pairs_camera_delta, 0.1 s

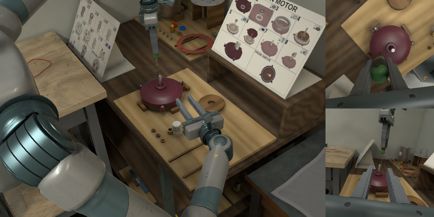R 76 -27 1318, -39 -58 71, 92 -31 25, 34. L -29 -245 1512, 11 75 65, 3 65 -76, 33. Base. Camera 1055, -8 -75 -66

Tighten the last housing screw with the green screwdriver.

R: position x=+0 y=+0 z=+0 | L: position x=+24 y=-2 z=+0 rotation rx=-2.6 ry=-28.7 rz=-25.5 grip=-33 | base forward=+0 left=+0 turn_left=+0.0
